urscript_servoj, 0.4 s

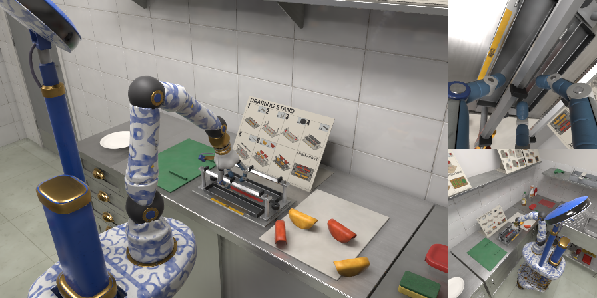R joints 20 3 21 130 -5 29 5, 451 -3 1008, 30 -2 -95, 95 0 30, 45, tips 0 -34 146, 25 15 147, -25 15 146. Torso joints 549. Base. Camera -490 -858 1816, 64 61 -47, 67 -74 -4
servoj([0.3543, 0.0587, 0.3689, 2.2722, -0.0841, 0.5105, 0.0804])
rq_move(174)
set_thumb([0.000, -0.034, 0.146])
set_index([0.025, 0.015, 0.147])
set_middle([-0.025, 0.015, 0.146])
set_torso([0.549])
set_base([0.000, 0.000, 0.0000])

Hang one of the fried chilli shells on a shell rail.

rq_move(179)
set_thumb([0.000, -0.029, 0.146])
